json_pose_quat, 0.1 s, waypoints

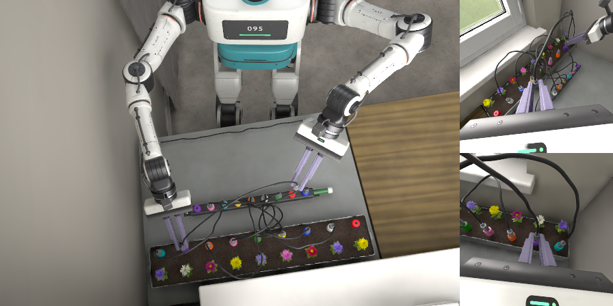R 804 -198 925, 68 20 -71, 28 -96 0, 14. L 641 134 1062, 62 -34 -71, -49 -87 0, 14. Base. Camera 919 28 2081, -33 -8 -94, -5 100 -6
{"right": {"position": [0.804, -0.198, 0.925], "rotation": [0.055, -0.915, -0.128, -0.380], "gripper": 0.014}, "left": {"position": [0.641, 0.134, 1.062], "rotation": [0.095, 0.894, -0.233, 0.372], "gripper": 0.014}, "base": [0.000, 0.000, 0.000]}

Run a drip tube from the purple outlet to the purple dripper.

{"right": {"position": [0.805, -0.199, 0.914], "gripper": 0.000}, "left": {"position": [0.640, 0.134, 1.063], "rotation": [0.094, 0.895, -0.234, 0.368], "gripper": 0.000}}
